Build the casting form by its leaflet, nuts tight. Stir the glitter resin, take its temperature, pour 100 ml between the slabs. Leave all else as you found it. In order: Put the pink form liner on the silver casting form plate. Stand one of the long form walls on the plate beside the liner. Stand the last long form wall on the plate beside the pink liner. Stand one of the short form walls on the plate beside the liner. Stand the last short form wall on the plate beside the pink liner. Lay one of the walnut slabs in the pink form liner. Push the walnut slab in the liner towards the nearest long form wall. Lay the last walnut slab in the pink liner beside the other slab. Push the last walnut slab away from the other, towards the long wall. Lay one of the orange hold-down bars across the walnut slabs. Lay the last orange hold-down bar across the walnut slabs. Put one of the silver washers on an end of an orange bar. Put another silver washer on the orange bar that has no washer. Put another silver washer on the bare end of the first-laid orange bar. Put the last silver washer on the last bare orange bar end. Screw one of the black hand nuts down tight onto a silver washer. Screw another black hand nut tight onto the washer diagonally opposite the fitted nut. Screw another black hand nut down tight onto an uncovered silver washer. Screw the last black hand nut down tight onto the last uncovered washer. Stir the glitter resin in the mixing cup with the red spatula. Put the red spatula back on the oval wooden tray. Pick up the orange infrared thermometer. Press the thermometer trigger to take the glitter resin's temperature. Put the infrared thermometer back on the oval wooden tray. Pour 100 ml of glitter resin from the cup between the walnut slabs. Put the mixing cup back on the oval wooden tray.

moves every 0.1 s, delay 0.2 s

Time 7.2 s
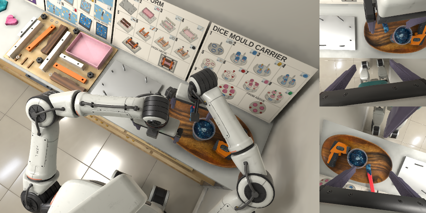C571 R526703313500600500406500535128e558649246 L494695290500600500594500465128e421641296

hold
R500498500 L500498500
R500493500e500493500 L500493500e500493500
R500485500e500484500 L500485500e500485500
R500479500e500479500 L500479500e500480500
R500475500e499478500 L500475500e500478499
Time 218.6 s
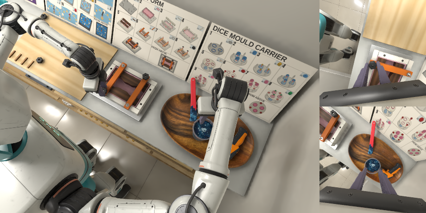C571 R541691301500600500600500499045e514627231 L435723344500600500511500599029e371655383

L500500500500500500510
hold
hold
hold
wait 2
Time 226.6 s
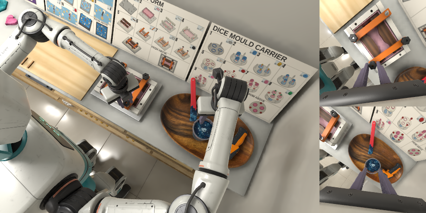C571 R541691301500600500600500499045e514627231 L461719328500600500585500553030e398645368

L500501501
L500502501
L500504500
L501504500
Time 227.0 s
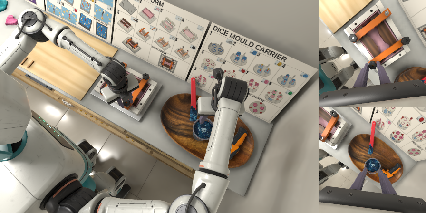C571 R541691301500600500600500499045e514627231 L461719328500600500585500553030e398646368

L500505500
L500505500
L500505500
L500504500
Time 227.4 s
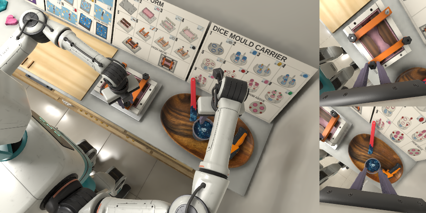C571 R541691301500600500600500499045e514627231 L462721328500600500585500553030e398647368

hold
hold
L500501501500523500500
L500501501500546500500
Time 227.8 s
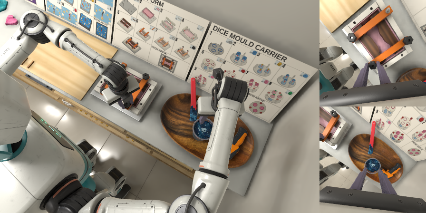C571 R541691301500600500600500499045e514627231 L462722328500600500585500553030e398647368

L500501501500554500500e501504500
L500501501500555500500
L500501501500555500500
L501501501500555500500e501504500
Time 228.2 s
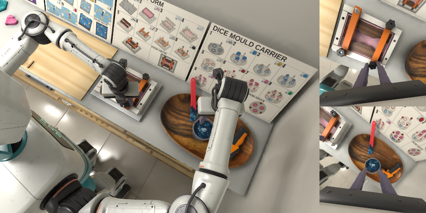C571 R541691301500600500600500499045e514627231 L461722328500600500600500491030e398649369

L501501501500555500500
L501501501500555500500
L501501500500555500500e500502500
L501501500500555500500
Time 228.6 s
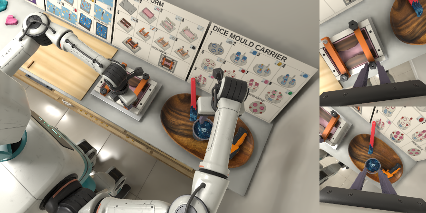C571 R541691301500600500600500499045e514626231 L461722328500600500560500420030e399651369

L501501500500555499500
L501501500500555499500
L501501500500555500500e500501500
L501501500500555500500
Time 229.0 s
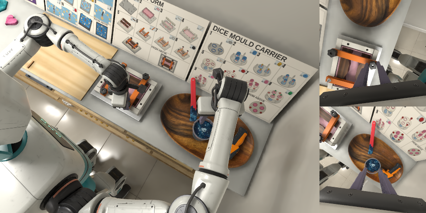C571 R541691301500600500600500499045e514627231 L461722328500600500481500402030e399653369

L501501500500555500500
L501501500500555500500
L501501500500555500500e500500500
L501501500500555500500
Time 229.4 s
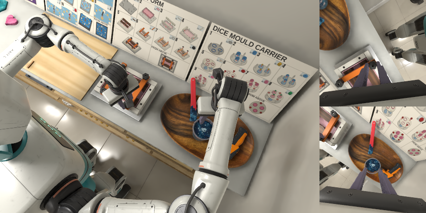C571 R541691301500600500600500499045e514627231 L461722328500600500415500448030e399654369

L500501500500555500500
L500501500500555500500
L500501500500555500500e500500500
L500501500500555500500
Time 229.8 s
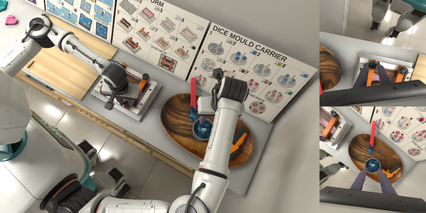C571 R541691301500600500600500499045e514627231 L462723328500600500404500528030e399655369

L500501500500555500500
L500501500500555500500
L500501500500555500500e500500500
L500501500500551500510
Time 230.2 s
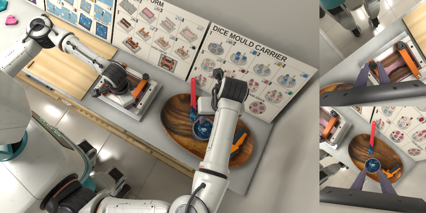C571 R541691301500600500600500499045e514627231 L462723328500600500456500590030e399656369

L500501500500531500508
L500500500
L500500500500499500500
L500500500500494500500
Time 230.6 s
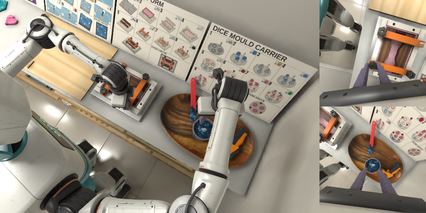C571 R541691301500600500600500499045e514627231 L462723328500600500513500599037e399656369

L500500500500476500500
L500500500500456500500
L500500500500447500500e500498500
L500500500500446500500
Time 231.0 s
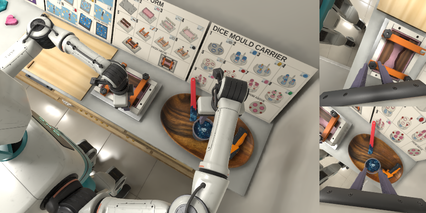C571 R541691301500600500600500499045e514627231 L462723328500600500487500599038e399656369

L500500500500445500500e501496499
L500500500500445500500
L500499500500446500500
L500499500500446500500e500498500
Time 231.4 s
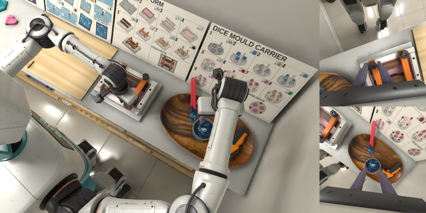C571 R541691301500600500600500499045e514627231 L462723328500600500418500558038e399655369

L500500500500446500500
L500500500500446500500e501496499
L500501500500446500500
L500500500500445500500
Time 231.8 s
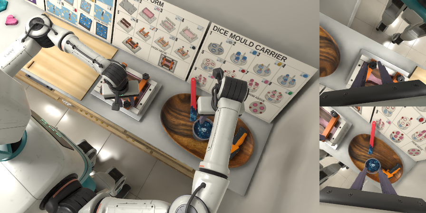C571 R541691301500600500600500499045e514626231 L462723328500600500402500480038e399655369

L500500499500445500500e501497499
L500500500500446500500
L500500500500446500500e499494500
L500500500500446500500
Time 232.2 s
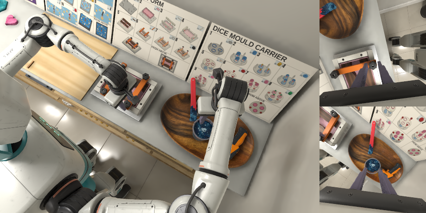C571 R541691301500600500600500499045e514626231 L462723328500600500449500414038e399653369

L500500500500446500500
L500500500499445500500
L500500500499445500500e499495500
L500500500500446500500
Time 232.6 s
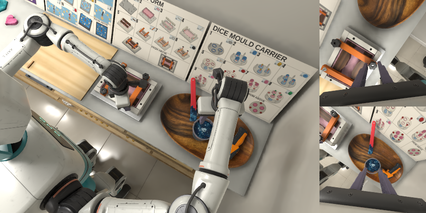C571 R541691301500600500600500499045e514627231 L462723328500600501528501404038e399652369

L500500500500446500500
L500500500500446500500
L500500500500446500500e500494499
L500500500500445500500
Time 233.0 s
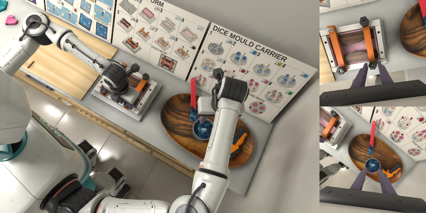C571 R541691301500600500600500499045e514627231 L462723328500600500589500455038e399650369

L500500500500445500500
L500500500500449500462
L500499500500468499500
L500499500500488499500
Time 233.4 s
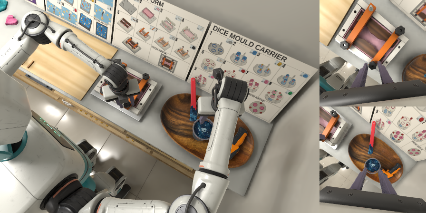C571 R541691301500600500600500499045e514627231 L462723328499600500594500535038e399648368

L500500500500497500500
hold
hold
hold
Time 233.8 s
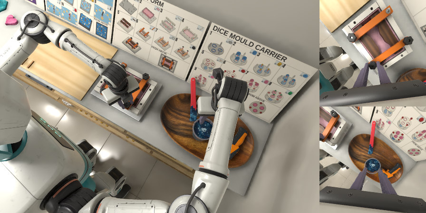C571 R541691301500600500600500499045e514627231 L462722328500600500585500553030e398648368

hold
L500500500500523500500e500499500
L500501500500547500500
L500501500500555500500
L500500500500555501500
L500500500500555501500e500502500
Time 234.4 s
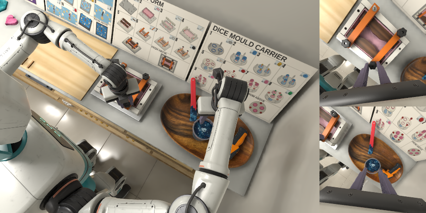C571 R541691301500600500600500499045e514626231 L462723328500600500598500521030e398648368

L500501500500555500500
L500501500500555500500
L500501500500555500500
L501501500500555500500e500501500
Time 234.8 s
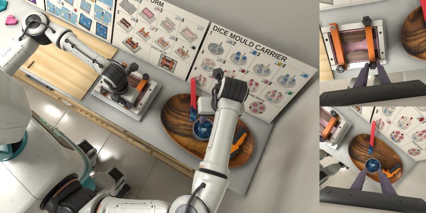C571 R541691301500600500600500499045e514627231 L461723328500600500582500442030e398650369

L501501500500555500500
L500501500500555500500
L500501500500555500500
L500501500500555500500e499502501
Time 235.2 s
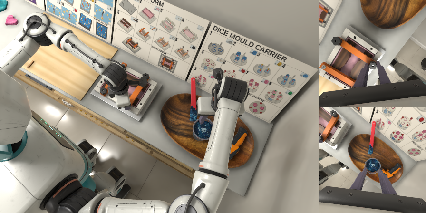C571 R541691301500600500600500499045e514627231 L461723328500600500512500401030e398652369

L500501500500555500500
L501501500500555500500
L501501500500555500500
L500501500500555500500e500501500
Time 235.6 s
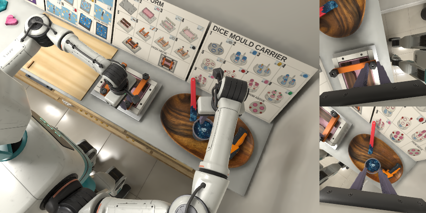C571 R541691301500600500600500499045e514626231 L461723328500600500435500424030e399653369

L500501500500555500500
L500501500500555500500
L500501500500555500500e500501500
L500501500500555500500
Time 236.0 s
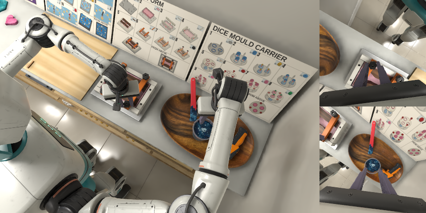C571 R541691301500600500600500499045e514627231 L462723328500600500400500497030e399654369

L500501500500555500500
L500500500500555500500
L500501500500555500500e500500500
L500501500500555500500
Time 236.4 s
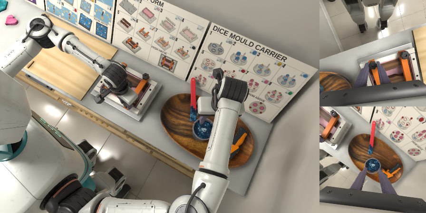C571 R541691301500600500600500499045e514627231 L462723328500600500431500572030e399656369

L500501500500551500510
L500500500500531500508
L500500500500509500500
L500500500500499500500
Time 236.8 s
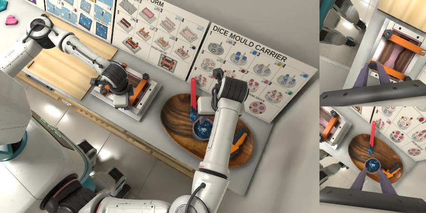C571 R541691301500600500600500499045e514627231 L462723328500600500504500600030e399656369

L500500500500494500500
L500500500500475500500
L500500500500456500500e500498500
L500500500500447500500
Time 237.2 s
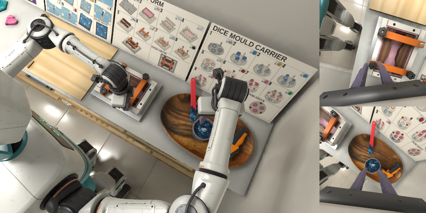C571 R541691301500600500600500499045e514627231 L462723328500600500509500600038e399656369

L500500500500446500500e501496499
L500501500500446500500
L501500500500446500500
L500499500500445500500e500498500
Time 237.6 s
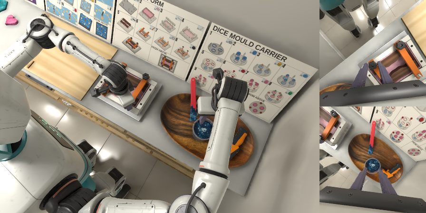C571 R541691301500600500600500499045e514627231 L461723328500600500440500580038e399656369

L500500500500445500500
L500500500500446500500e501496499
L500500500500446500500
L500500500500446500500
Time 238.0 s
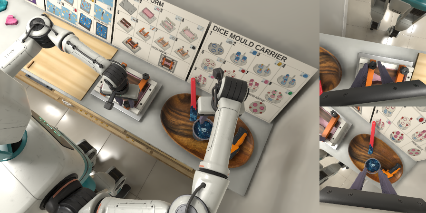C571 R541691301500600500600500499045e514626231 L462723328500600500401500510038e399655369

L500500500500446500500e501497499
L500500500500446500500
L500500500500445500500
L500500500500445500500e501496499
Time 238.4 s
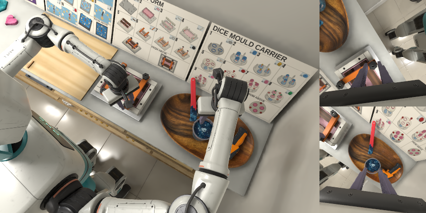C571 R541691301500600500600500499045e514627231 L462723328500600500425500434038e399654369

L500500500500446500500
L500500500500446500500
L500500500500446500500e499495500
L500500500500446500500
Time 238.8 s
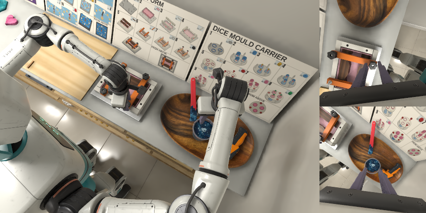C571 R541691301500600500600500499045e514626231 L462723328500600500497501400038e399652369

L500500500499445500500
L500500500499445500500
L500500500500446500500e499495500
L500500500500446500500
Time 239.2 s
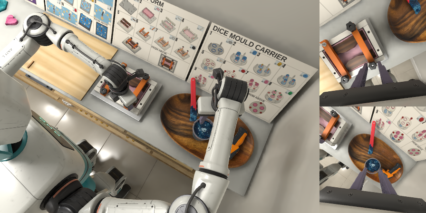C571 R541691301500600500600500499045e514627231 L462723328500600500572500430038e399651369

L500500500500446500500
L500500500500446500500e500494499
L500500500500449500462
L500500500500467500500
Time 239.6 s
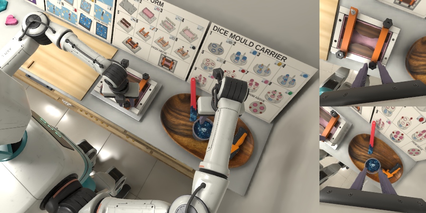C571 R541691301500600500600500499045e514626231 L462723328500600500600500505038e399650369

L500500500500487500500
hold
hold
hold
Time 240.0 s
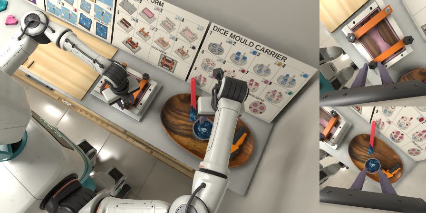C571 R541691301500600500600500499045e514626231 L462723328500600500585500553032e399648368

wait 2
L500500500500523499500
L500500500500546499500
L500500501500554500500e501504500
L500500501501555500500
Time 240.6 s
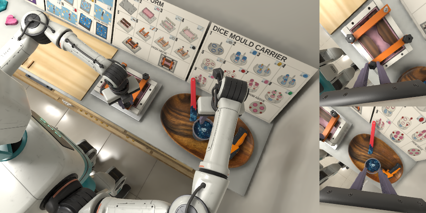C571 R541691301500600500600500499045e514626231 L462723328500600500591500541029e398649368

L501500500501555500500
L500500500500555500500e500501500
L500500500500555500500
L500500500500555500500
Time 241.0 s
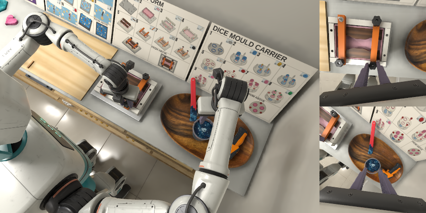C571 R541691301500600500600500499045e514626231 L462723328500600500592500461028e399651369

L500500500500555500500
L500500500500555500500e502502499
L500500500500555500500
L500500500500555500500
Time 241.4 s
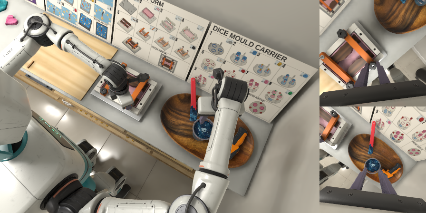C571 R541691301500600500600500499045e514627231 L462723328500600500533500405028e399653369

L500500500500555500500
L500500500500555500500e500500500
L500500500500555500500
L500500501500555500500
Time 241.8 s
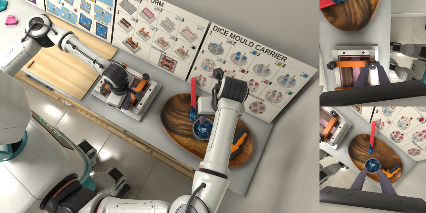C571 R541691301500600500600500499045e514626231 L462723328500600500452500412028e399654369

L500500501500555500500
L500500501500555500500e500500500
L500500501500555500500
L500500501500555500500
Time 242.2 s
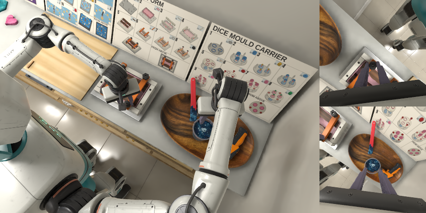C571 R541691301500600500600500499045e514626231 L462723328500600500403500476028e399655369

L500500501500555500500
L501500501500555500500e500501500
L501500501500555500500
L501500501500555500500
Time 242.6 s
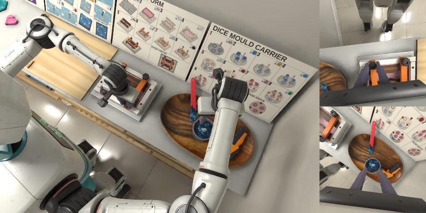C571 R541691301500600500600500499045e514626231 L461723328500600500417500556028e399656369

L501500501500555500500e500500500
L501500500500551500510
L501500500500531500500
L501500500500509500500
